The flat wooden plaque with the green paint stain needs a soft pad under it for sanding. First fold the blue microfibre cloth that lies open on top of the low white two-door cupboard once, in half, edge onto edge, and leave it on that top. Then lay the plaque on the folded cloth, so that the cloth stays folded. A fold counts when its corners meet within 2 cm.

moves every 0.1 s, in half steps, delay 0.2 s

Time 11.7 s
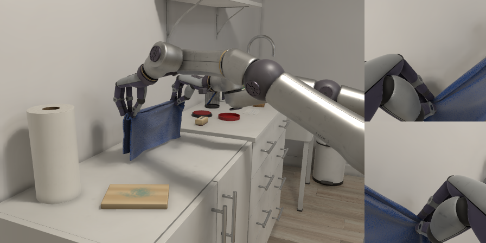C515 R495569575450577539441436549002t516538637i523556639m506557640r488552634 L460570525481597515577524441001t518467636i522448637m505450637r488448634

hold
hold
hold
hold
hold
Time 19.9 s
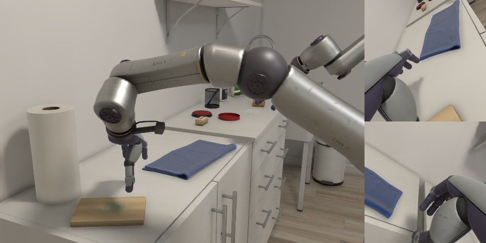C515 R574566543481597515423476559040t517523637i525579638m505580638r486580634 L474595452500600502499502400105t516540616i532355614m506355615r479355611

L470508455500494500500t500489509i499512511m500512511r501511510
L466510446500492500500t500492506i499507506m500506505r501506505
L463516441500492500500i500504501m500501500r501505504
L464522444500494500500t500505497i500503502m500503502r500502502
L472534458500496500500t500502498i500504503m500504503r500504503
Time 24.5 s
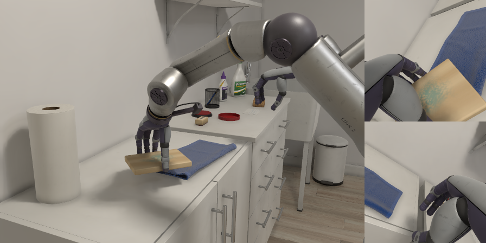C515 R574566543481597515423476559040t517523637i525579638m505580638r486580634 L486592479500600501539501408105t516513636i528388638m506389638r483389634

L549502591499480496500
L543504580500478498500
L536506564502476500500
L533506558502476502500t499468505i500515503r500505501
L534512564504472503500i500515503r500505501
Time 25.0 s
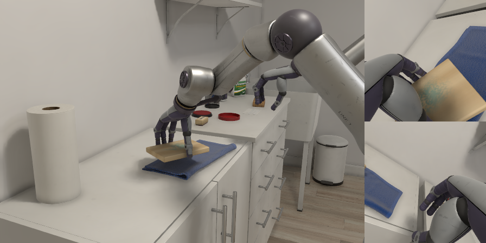C515 R574566543481597515423476559040t517523637i525579638m505580638r486580634 L500593505501600499557499418105t516513636i528388638m505389638r483389634

L536514566504468503500i500515503r500505501
L529518557504468501500i500515503r500505501
L518520540504472501500i500515503r500505501
L511526525502478500500i500515503r500505501
L509530516500486500500i500515503r500505501
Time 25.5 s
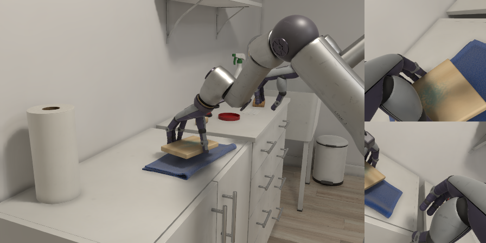C515 R574566543481597515423476559040t517523637i525579638m505580638r486580634 L509596520499600500575501434105t516513636i528388638m505389638r483389634

L505528507500492500500i500515503r500505501
L504526503i500515503r500505501
L500516500t501468505i499518503r500504501
hold
hold
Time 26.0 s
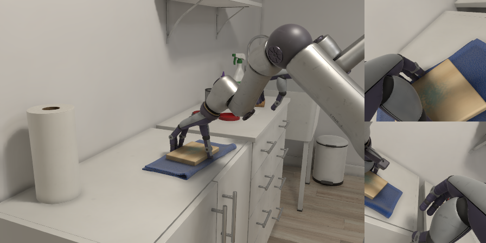C515 R574566543481597515423476559040t517523637i525579638m506580638r486580634 L512604525498600501584502446105t516513636i528388638m505389638r483389634

Li499517503m500512500
L500502500t501479504i499509501m500505499r500499499
L500500500t497497500i501495497m500492496r499490496
L500496500t501510495i501488494m500486494
L500480500t500515492i501486493m500485494r499486494
L501462496t499514492r499491496
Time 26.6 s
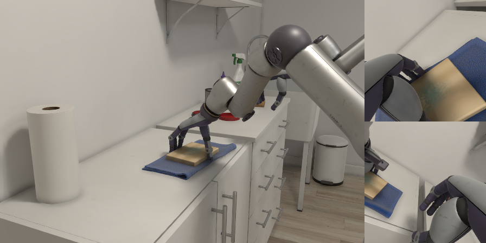C515 R574566543481597515423476559040t517523637i525579638m506580638r486580634 L512604525498600501584502446105t515511636i528385636m506385635r482383632

L503442486t500505497i500496498
L508428473t501500500m500499500
L515422458t502499501
L518424442t503500500
L521430429t499500500
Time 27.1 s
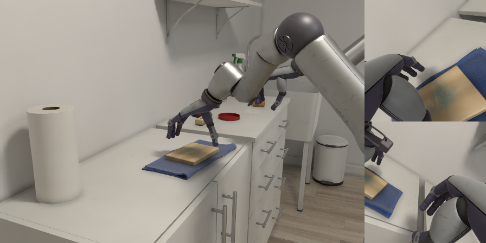C515 R574566543481597515423476559040t517523637i525579638m506580638r486580634 L513590521498600501584502446105t517525629i530373630m506372631r481372627

L522440421
L524450421t499499500
L523460425
L519470435
L514478450
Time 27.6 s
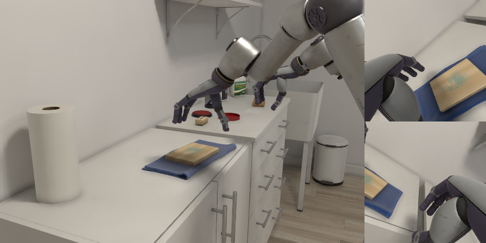C515 R574566543481597515423476559040t517523637i525579638m505580638r486580634 L519574501498600502584503446105t517524629i530373630m506372631r481372627

L508490473
hold
hold
L500500500
hold
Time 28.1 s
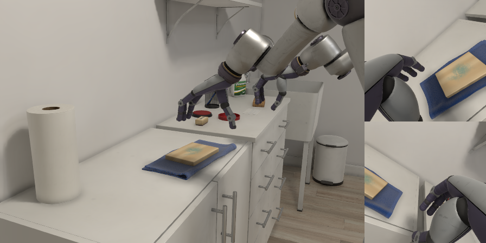C515 R574566543481597515423476559040t517523637i525579638m506580638r486580634 L521570492498600501584502446105t517524629i530373630m505372631r481372627

hold
hold
hold
hold
hold
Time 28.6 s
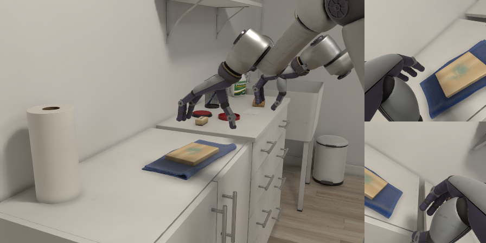C515 R574566543481597515423476559040t517523637i525579638m506580638r486580634 L521570492498600501584502446105t517524629i530373630m505372631r481372627

hold
hold
hold
hold
hold
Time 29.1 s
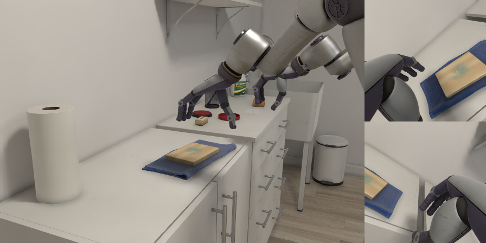C515 R574566543481597515423476559040t517523637i525579638m506580638r486580634 L521570492498600501584502446105t517524629i530373630m506372631r481372627

done
